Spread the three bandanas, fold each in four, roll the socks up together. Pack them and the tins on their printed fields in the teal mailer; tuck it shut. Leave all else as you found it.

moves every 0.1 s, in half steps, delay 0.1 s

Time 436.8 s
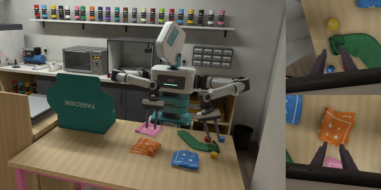C518 R521661574495598479404500527041e464594633 L616668559529595492408530526044e663593599

L522506496507500530500
L520506497507500530503
L518504497508500527500
L515504496507500522500
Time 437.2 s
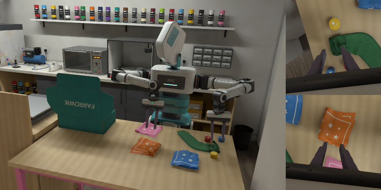C518 R521661574495598479404500527041e464594633 L621669557506600498404506527050e675598607

L512502496505500516500
L509502498504500512500
hold
hold
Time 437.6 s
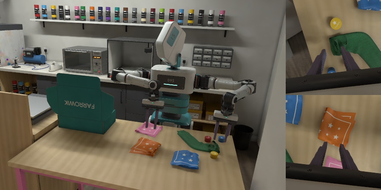C518 R521661574495598479404500527041e464594633 L624669557492600502404491527050e679600611

hold
L498508501500500500500
L495518504500500500493
L494530505501498502500
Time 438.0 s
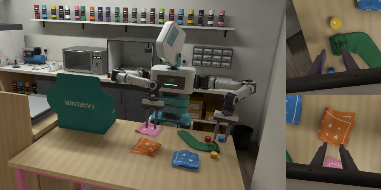C518 R520661574495598479404500527041e464594633 L623670557491600502404491527050e679601611

L492538506501498502490
L494540505e499502498
L495534504
L497526502
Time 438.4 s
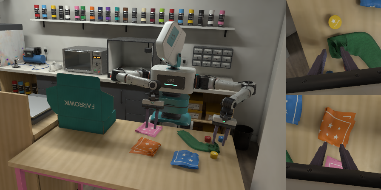C518 R521661574495598479404500527041e464594633 L622677558491600503404490526039e679602611

L500524503
L500522500
L500518500
L500514500
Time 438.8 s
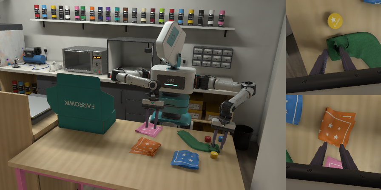C518 R521661574495598479404500527041e464594633 L622683558490599503404490526040e679603610

L500510500
L500506500
hold
hold
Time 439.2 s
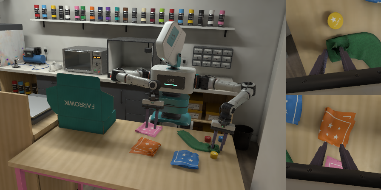C518 R521661574495598479404500527041e464594633 L621685558490599503404490526040e679604610

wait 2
L500504500
L500504500500500500500
L501504502500500500492
L498504501
L496504501500500500490
L494504502
L497504502500500500490
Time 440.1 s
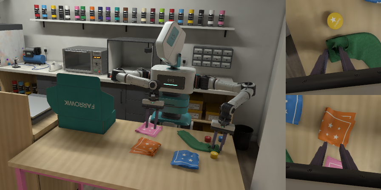C518 R521661574495598479404500527041e464594633 L621685558490599503404489526030e679604610

L497504502500500500490
L497506502502500499490
L492504503502500499490
L491506504500500500494
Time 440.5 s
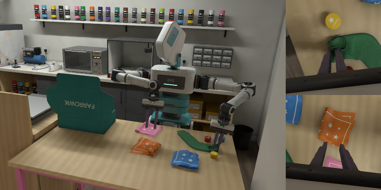C518 R521661574495598479404500527041e464594633 L620685559489599503404489526012e678604610

L492506503500500500494
hold
hold
hold
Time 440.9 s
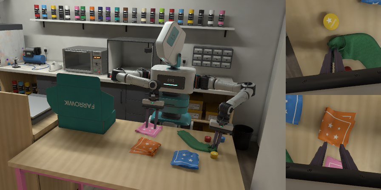C518 R521661574495598479404500527041e464594633 L619685559490599503404489526006e678604609

L498502501498502494500
L497498502497502487500
L494492502495500481490
L494486502493500475500
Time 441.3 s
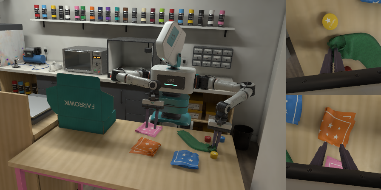C518 R521661574495598479404500527041e464594633 L618684559496600501404496527006e677603608

L494482502493502470500
L493480500491502469500
L490482503491500469500
L490486503491500469500
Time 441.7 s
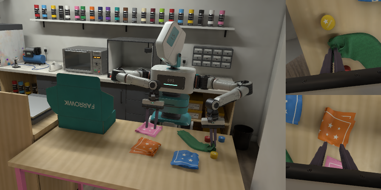C518 R521661574495598479404500527041e464594633 L617680560518598495405519527005e669599602

L487488503490500467500
L482492503490500467500
L482494506492500466500e420484465
Re501492502 L482496506493500468500
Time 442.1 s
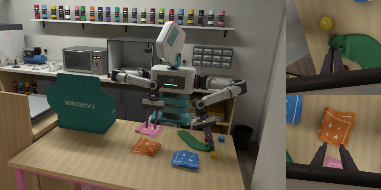C518 R521661574495598479404500527041e464594633 L613678561541590488413543525005e656596594

L481500505491500469500
L484506505491500472500
L484508505491500472500
L482510506492500473500
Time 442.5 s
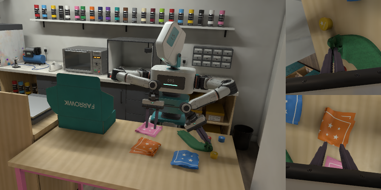C518 R520661574494598479404500527041e464593633 L610678562561577483425563521005e638596588

L484510505493500475500
L485510504495500476500
L488508504495500481500e443510498
L490504503495500486500e453502501
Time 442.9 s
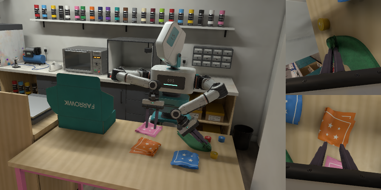C518 R521661574494598479404500527041e464593633 L606680563574564479439577517005e622600586

hold
hold
hold
hold
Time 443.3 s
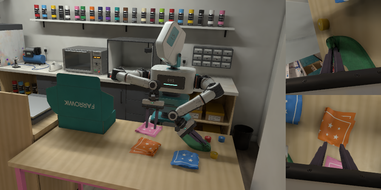C518 R521661574495598479404500527041e464593633 L605680563577560478442580516005e617600586

L500498500502500499510
L502496499502500499517
L503494498
L504494499
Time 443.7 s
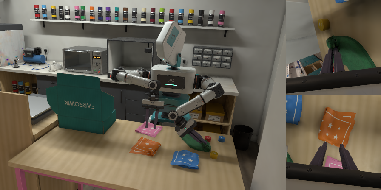C518 R521661574495598479404500527041e464593633 L605680563577560479442580516006e617600586

L504496499
hold
L497498500
L490496503501500502500
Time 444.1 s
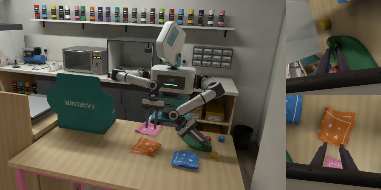C518 R521661574495598479404500527041e464593633 L606679563577560479442580516022e617599586

L482494506502500506500
L479492506503500508500e492480503
L476488505503500510500e489468506
L475484507503500513504e504472505
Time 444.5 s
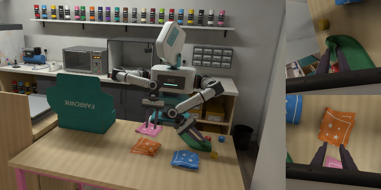C518 R521661574495598479404500527041e464593633 L602677564574564480439577518022e616597586

L482482506505500519500e528474504
L490478503508500524509
L497474500509500528500
L504474499509500531513
